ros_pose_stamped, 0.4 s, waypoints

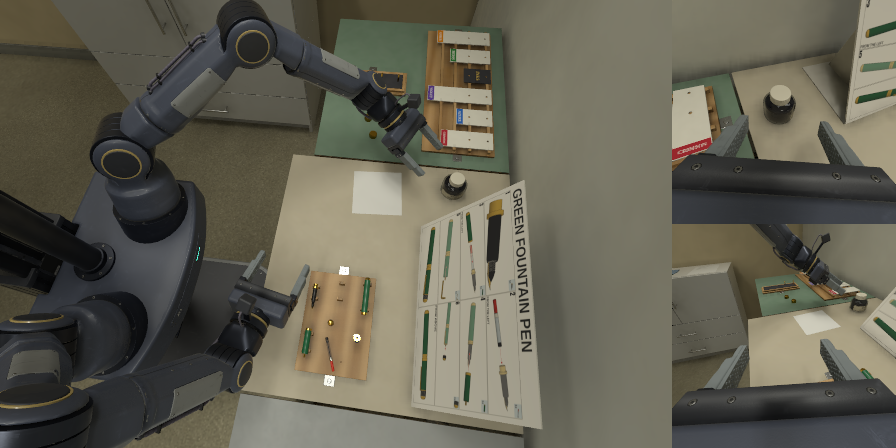R 405 33 164, 20 94 -29, 98 -20 2, 88. L 698 375 94, 74 -38 -56, -44 -90 2, 86. Base. Camera 575 -185 895, -9 40 -91, 99 14 -4
right_pose: {position: {x: 0.4049, y: 0.0330, z: 0.1639}, orientation: {x: -0.618, y: -0.513, z: -0.467, w: 0.368}}
right_gripper: {position: 0.0880}
left_pose: {position: {x: 0.6982, y: 0.3746, z: 0.0937}, orientation: {x: 0.860, y: -0.196, z: 0.457, w: 0.115}}
left_gripper: {position: 0.0860}
base: {forward: 0.0000, left: 0.0000, turn_left: 0.000}

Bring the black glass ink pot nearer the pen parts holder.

right_pose: {position: {x: 0.3981, y: 0.0581, z: 0.1287}, orientation: {x: -0.614, y: -0.525, z: -0.448, w: 0.383}}
left_pose: {position: {x: 0.7290, y: 0.3675, z: 0.0612}, orientation: {x: 0.866, y: -0.189, z: 0.452, w: 0.100}}
base: {forward: 0.0000, left: -0.0002, turn_left: 0.000}
